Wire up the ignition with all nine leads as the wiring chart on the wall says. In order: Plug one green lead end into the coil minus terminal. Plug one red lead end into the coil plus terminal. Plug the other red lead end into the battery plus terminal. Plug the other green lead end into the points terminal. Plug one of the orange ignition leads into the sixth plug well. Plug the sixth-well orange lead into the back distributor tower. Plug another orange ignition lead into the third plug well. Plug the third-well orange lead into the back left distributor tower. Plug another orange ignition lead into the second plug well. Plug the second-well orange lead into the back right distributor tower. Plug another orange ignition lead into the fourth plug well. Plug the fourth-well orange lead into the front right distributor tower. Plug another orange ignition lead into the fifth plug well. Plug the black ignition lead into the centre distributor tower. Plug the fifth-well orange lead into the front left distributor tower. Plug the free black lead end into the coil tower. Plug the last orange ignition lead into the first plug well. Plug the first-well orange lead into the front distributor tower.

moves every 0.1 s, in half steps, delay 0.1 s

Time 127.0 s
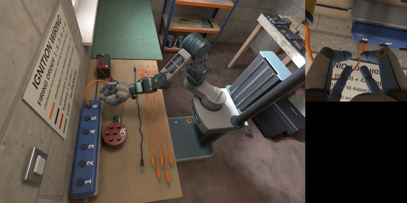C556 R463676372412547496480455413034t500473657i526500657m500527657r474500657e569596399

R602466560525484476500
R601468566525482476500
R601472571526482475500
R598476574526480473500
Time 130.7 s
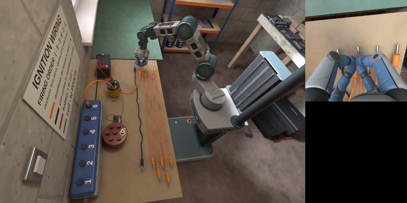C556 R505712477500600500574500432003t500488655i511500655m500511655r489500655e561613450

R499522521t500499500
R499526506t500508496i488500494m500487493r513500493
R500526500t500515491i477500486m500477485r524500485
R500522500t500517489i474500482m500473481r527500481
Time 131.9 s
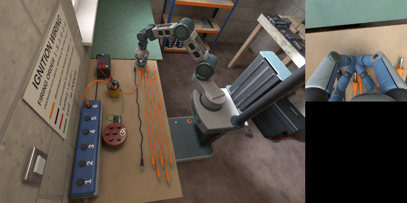C556 R504717481500600500574500432000t500489655i512500656m500509654r489500656e560616452

R500454500t500485503i516500502m500519504r484500502
R500462500m500516503
R500478500
Rt500498500i503500500m500503500
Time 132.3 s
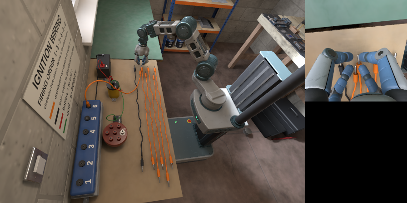C556 R504709481500600500574500432032t500475658i526500657m500526657r474500658e562613451

Rr499500500
Ri499500500
R500502500t500504500i498500501m500498501r504500500
R499514502t500512500i489500500m500489500r513500500
R499530502t500512500i488500500m500488500
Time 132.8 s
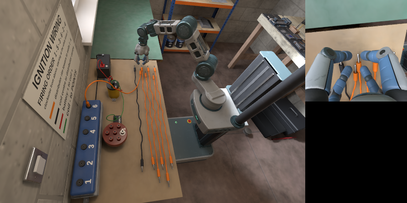C556 R504709481500600500574500432031t500476658i526500658m500526658r475500658e561613451

R499538502t500506500i489500500m500489500r506500500
R500532500t500504500i495500500m500495500r505500500
R500526500t500502499i498500499m500498499r504500498
R500522500t500508497i491500495m500491495r512500495
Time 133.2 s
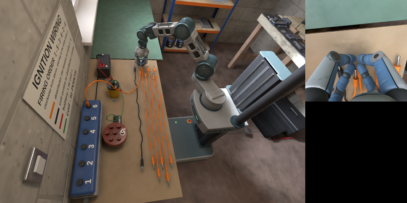C556 R504716482500600500574500432009t500486658i515500658m500514658r485500658e559616452

R500516500t500501500i498500500m500499500r501500500
Rt500499501i500500501m500502503
Rm500504504
Rm500506505r501500500
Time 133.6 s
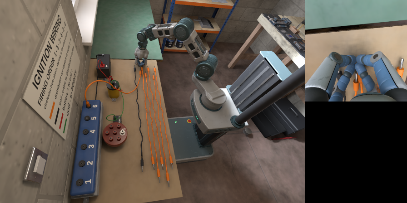C556 R504718482500600500574500432002t500488658i514500658m500508655r486500658e559616452

Rm500507505
Rm500508505
Rm500510505
Rm500511505
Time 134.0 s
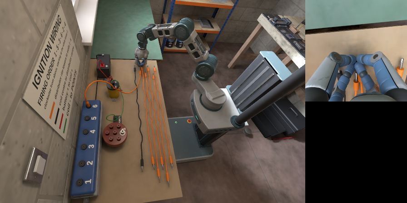C556 R504718482500600500574500432001t500488658i515500658m500508655r485500658e559616452

R501502498t500492500i506500499m500520505r494500499
R502478496t500486500i512500499m500529504r488500499
R500460482m500530504e519482489
R497464450i507500500m500520501
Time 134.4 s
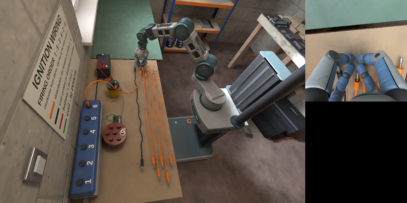C556 R504715481500600500573500432030t500478658i522500657m500526659r478500658e561614451

R499480420m500501499
R498494399m500491498
R498498393m500489498
R498498393
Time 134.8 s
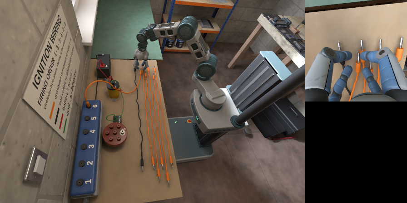C556 R504711464500600501574500432039t500474658i526500657m500532658r474500658e562609442

R498500399
R498500412
R500500436
R500500467
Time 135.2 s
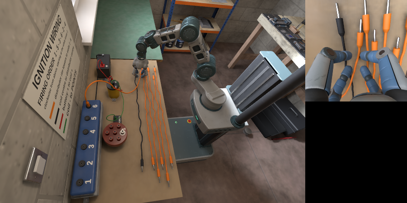C556 R503711445500600501574501432034t500474658i526500657m500527658r474500658e562605433

hold
R498500499
hold
hold
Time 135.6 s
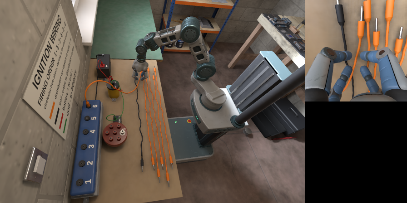C556 R503711442500600500574500432034t500474658i526500657m500527657r474500658e562605433

R501510503500502500500
R503524504500506500500
R501530503500506500500
R500524500
